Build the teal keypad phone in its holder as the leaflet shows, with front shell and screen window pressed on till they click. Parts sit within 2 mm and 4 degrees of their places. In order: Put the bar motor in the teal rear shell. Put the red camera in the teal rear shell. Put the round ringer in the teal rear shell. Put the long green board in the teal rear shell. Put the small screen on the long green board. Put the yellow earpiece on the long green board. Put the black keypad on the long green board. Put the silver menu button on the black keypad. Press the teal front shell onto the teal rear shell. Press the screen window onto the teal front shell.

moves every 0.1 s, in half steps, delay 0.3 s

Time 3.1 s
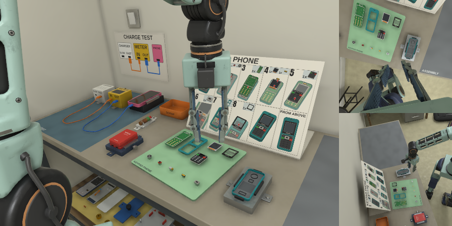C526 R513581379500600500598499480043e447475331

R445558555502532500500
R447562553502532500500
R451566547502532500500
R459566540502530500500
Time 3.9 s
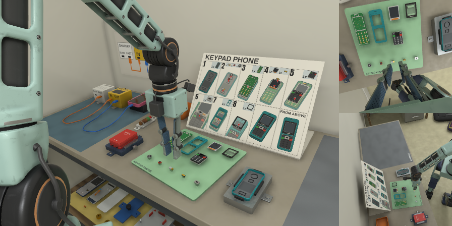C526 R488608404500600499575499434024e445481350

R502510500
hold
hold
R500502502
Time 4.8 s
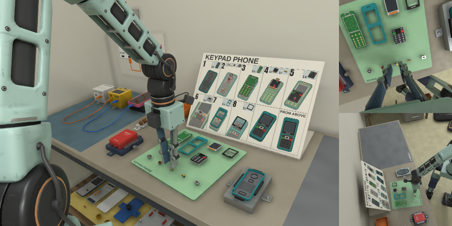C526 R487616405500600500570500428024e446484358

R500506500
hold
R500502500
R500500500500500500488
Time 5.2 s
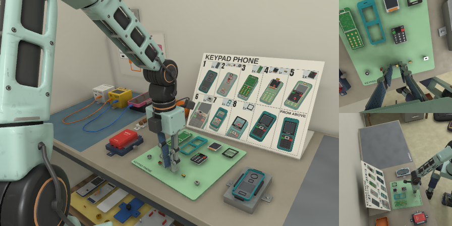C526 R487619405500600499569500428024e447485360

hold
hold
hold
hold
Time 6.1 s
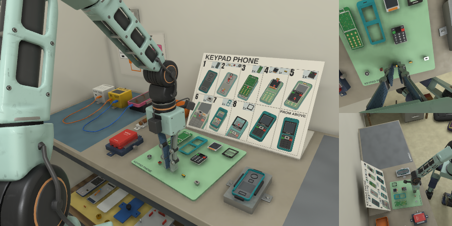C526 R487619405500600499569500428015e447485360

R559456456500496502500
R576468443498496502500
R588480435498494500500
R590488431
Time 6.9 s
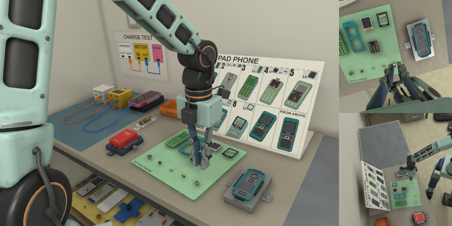C526 R510607387499600500573500432015e453481349

R555520459500496498500
R540524470
R521522485500498498500
R506516494
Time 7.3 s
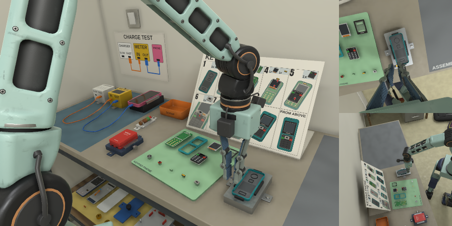C526 R527609374498600499576501435015e462484350

R500508498
hold
hold
hold
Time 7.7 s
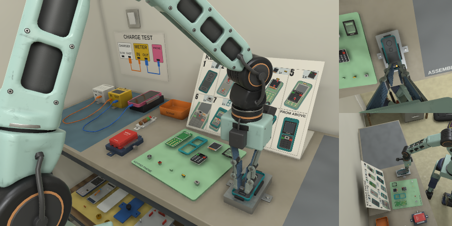C526 R531613371499600500577500436015e467486351

R500508502
R500516502
R500516502
R500510502500500500510
hold
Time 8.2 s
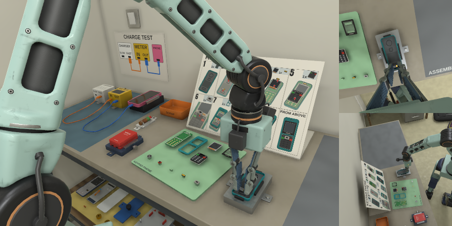C526 R531615371499600500577500436015e468486351

hold
R500500500500500500490
R500502500500500500490
hold
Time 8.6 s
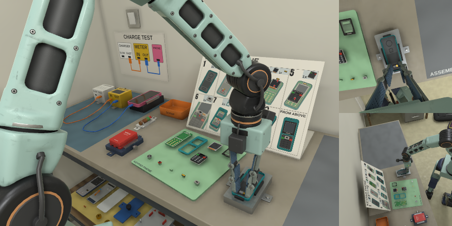C526 R531616371499600499577500436024e469487353

R500500500500500500503
hold
hold
hold
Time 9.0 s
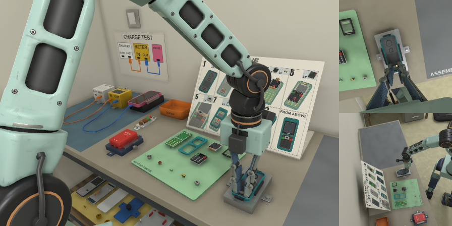C526 R531617371499600499577500436015e469487353

R500488500
R496478502
R479472517500502500500
R458472533500504500500
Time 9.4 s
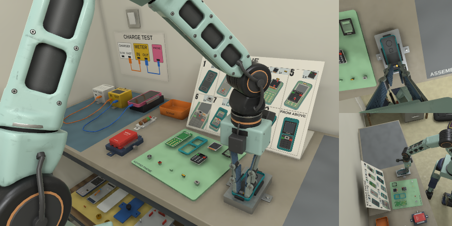C526 R531616371499600499577500436017e469487353

R437476550500504500500
R420484561500504500500
R416492567498504500500
R414494569500504502500
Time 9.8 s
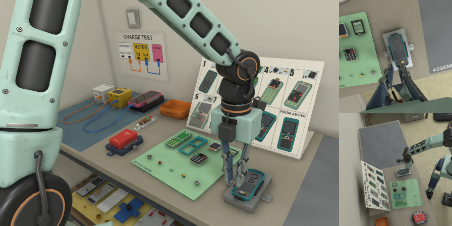C526 R525610376500600500576500434017e464485351

R414498567500504502500
R416502567500504500500
R416506567500504500500
R416510567502504502500
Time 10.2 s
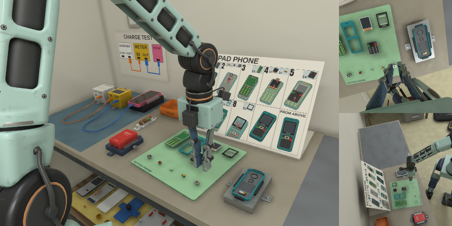C526 R509608389500600499574500433017e454482351

R422514561502504502500
R430518556502504502500
R449524541500504502500
R464526528
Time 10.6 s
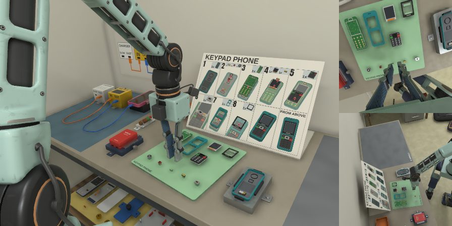C526 R491610404500600499572499430017e446482354

R483522515
R494516506502500500500
hold
hold
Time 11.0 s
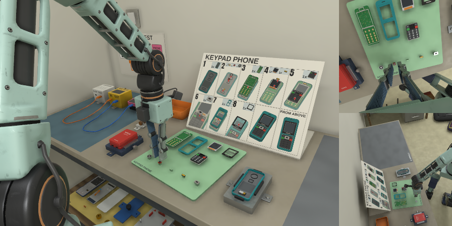C526 R478615413499600498570499428017e443485360

hold
R502510500
R502520500
R500520500
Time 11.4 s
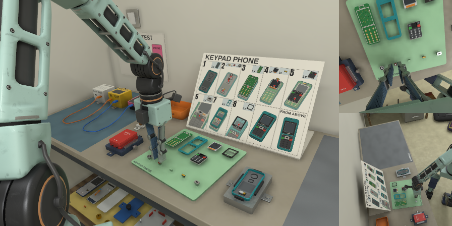C526 R478616414499600499570500428017e443486361

R500512500
hold
hold
R498500500500500500491
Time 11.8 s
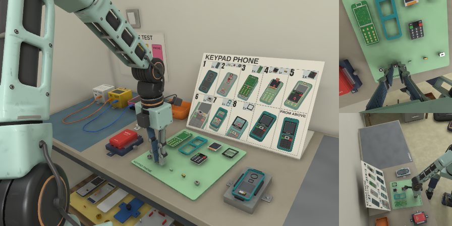C526 R478620414499600499570500428017e443487363

hold
R500500500
hold
R500500500500500500497
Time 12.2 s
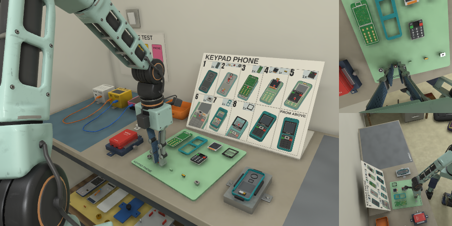C526 R478620414499600499570500428017e443487364

hold
hold
hold
R500488500
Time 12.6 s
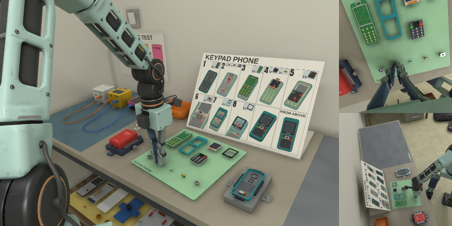C526 R478620414499600499570500428009e443487364

R504474498
R521464489
R544462477500498500500
R570464464500496500500
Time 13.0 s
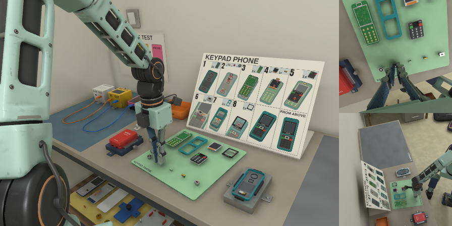C526 R478618414499600499570500428008e443487363

R589474453500496500500
R599484450500496500500
R601490448500496500500
R601494448498496500500
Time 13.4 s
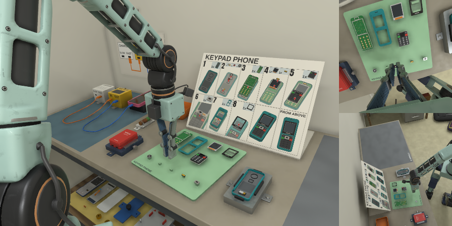C526 R489611408499600500571500430008e446484357

R599498448498496498500
R599504448500496498500
R597506448500496500500
R591510452500496500500
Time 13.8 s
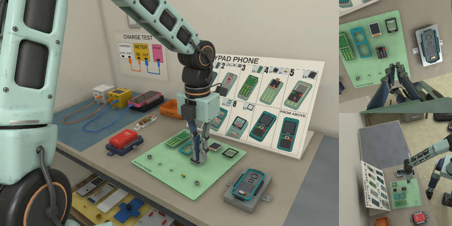C526 R511609396499600499573500432008e455484355

R583514457500496498500
R562520470500496498500e535522512
R545522479
R523520487
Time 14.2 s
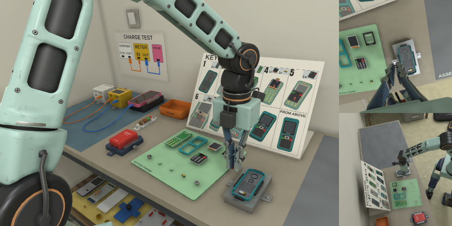C526 R529610386498600499575501434008e466488356

R508514495
hold
hold
R500500500500500498500
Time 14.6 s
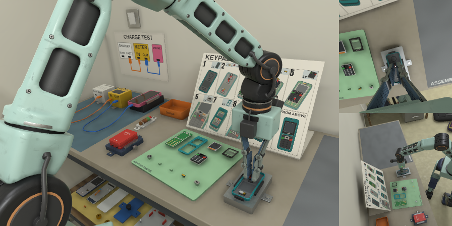C526 R540615381499600500576501435008e473492358

hold
hold
R500506500
R500510500500498500500
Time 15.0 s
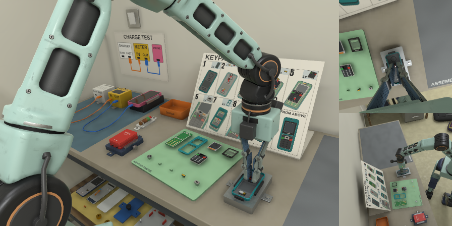C526 R540615381500600500576500435008e473493358

R500508500
R500506500500500500503
hold
hold
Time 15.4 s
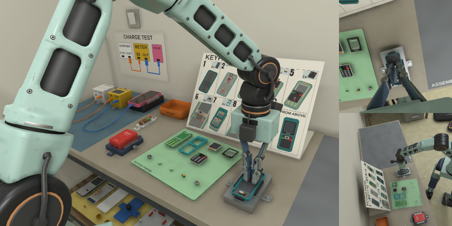C526 R540617381500600500577500436008e473493359

hold
R498488502
R494476504500500500514
R477472513500502500500
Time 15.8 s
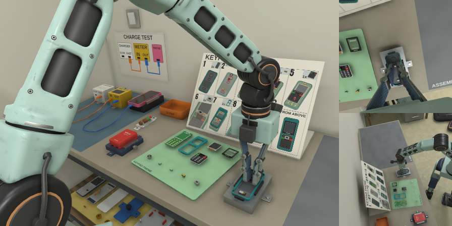C526 R540617381500600500577500436011e474493359

R454474525
R427480542500502500500
R411484553500504500500
R402490556498504500500
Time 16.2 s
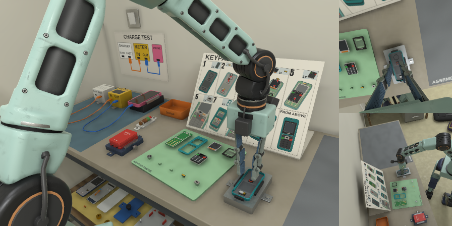C526 R536612383500600500576500435025e471491358

R404494554498504500500
R404496556500504502500
R406498556502504502500
R406502554500504502500
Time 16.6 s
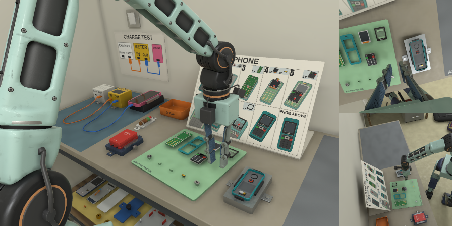C526 R517609394501600499574499433025e459486357

R404504554
R404506554500504502500
R406508554
R413512551500504500500
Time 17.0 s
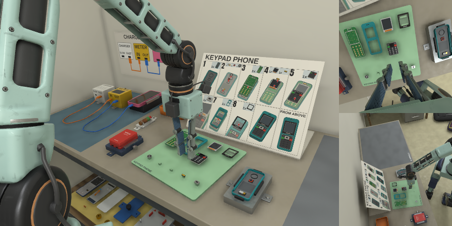C526 R499609405500600499573499431025e449484357

R421516545
R440520534502502502500
R460522526502502502500
R479520513
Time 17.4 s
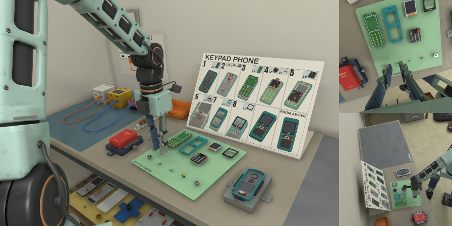C526 R477611418501600498570498429025e441485360

R492514505
R500506500
hold
hold
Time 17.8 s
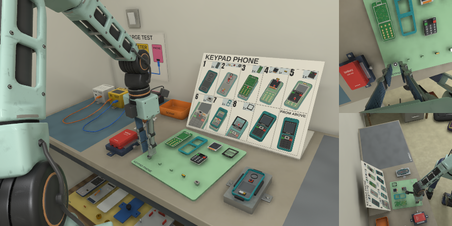C526 R469616423500600499570499428025e438488365

hold
R500512500
R500522500500502500500
R500520500
R500510500500500500500
